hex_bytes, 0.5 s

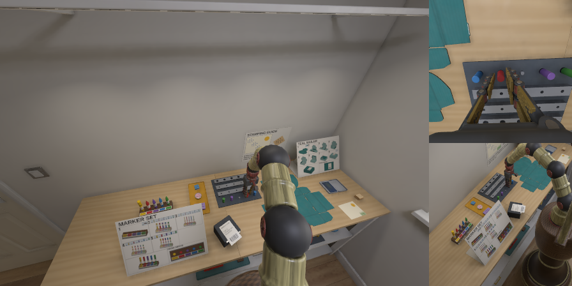R 241 968 675, -1 100 0, -97 -1 -24, 28. Base. Camera 1018, 0 60 80, 100 0 0

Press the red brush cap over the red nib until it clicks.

805807829800800800FF4800800800
